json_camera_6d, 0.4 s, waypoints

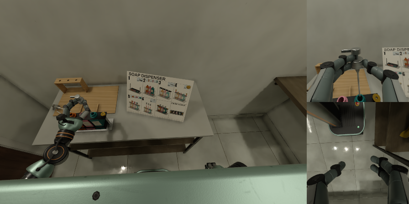R 299 391 614, 0 56 83, -5 -83 56, 59, tips 0 -39 145, 12 38 146, -12 38 146. L -352 2 574, 2 -82 57, 99 8 8, 19, tips 0 18 145, 12 -15 146, -12 -22 146. Base. Camera 1580, 0 -56 -83
{"right": {"position": [0.299, 0.391, 0.614], "rotation": [-0.999, 0.041, -0.025, -0.048, -0.827, 0.559], "gripper": 0.059, "thumb": [0.000, -0.039, 0.145], "index": [0.012, 0.038, 0.146], "middle": [-0.012, 0.038, 0.146]}, "left": {"position": [-0.352, 0.002, 0.574], "rotation": [0.114, -0.563, -0.819, 0.993, 0.078, 0.085], "gripper": 0.019, "thumb": [0.000, 0.018, 0.145], "index": [0.012, -0.015, 0.146], "middle": [-0.012, -0.022, 0.146]}, "base": [0.000, 0.000, 0.000]}

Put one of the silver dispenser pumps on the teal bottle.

{"right": {"position": [0.299, 0.391, 0.614], "rotation": [-0.999, 0.041, -0.025, -0.048, -0.828, 0.559], "gripper": 0.060, "thumb": [0.000, -0.039, 0.145], "index": [0.012, 0.039, 0.147], "middle": [-0.012, 0.039, 0.147]}, "left": {"position": [-0.353, 0.007, 0.582], "rotation": [0.122, -0.562, -0.818, 0.992, 0.082, 0.092], "gripper": 0.005, "thumb": [0.000, 0.005, 0.140], "index": [0.012, -0.011, 0.145], "middle": [-0.012, -0.003, 0.138]}, "base": [0.000, 0.000, 0.000]}
